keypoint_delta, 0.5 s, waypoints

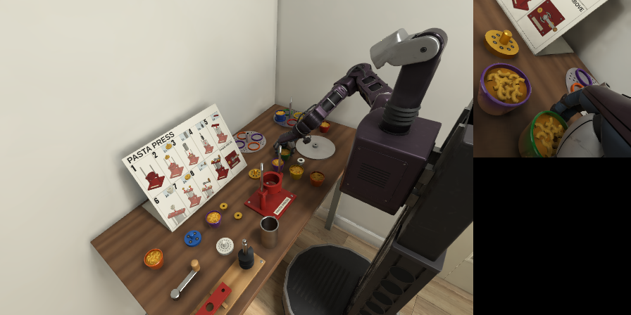R 158 709 831, 0 100 -1, -95 0 31, 45, tips 13 11 104, 20 68 105, 5 68 105, -8 34 52, -17 32 48. Base. Camera 739, -5 65 76, 100 8 0

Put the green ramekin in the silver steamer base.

R491423538486500504515500495t501518497i499490499m500488498r500500496l500501496 B500500500
